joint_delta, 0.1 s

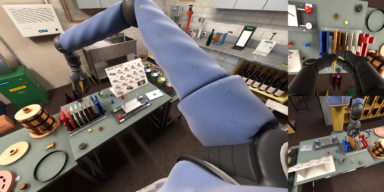R joints 113 8 -125 78 -58 31 63, 892 50 259, -2 10 -99, -15 98 10, 0, tips 0 -9 176, 15 10 177, -15 10 177. Torso joints 795. Base. Camera 132 -44 778, 64 -36 -67, -49 -87 0

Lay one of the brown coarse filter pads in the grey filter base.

R507501503501494505499500t500528483i500479489m500479489
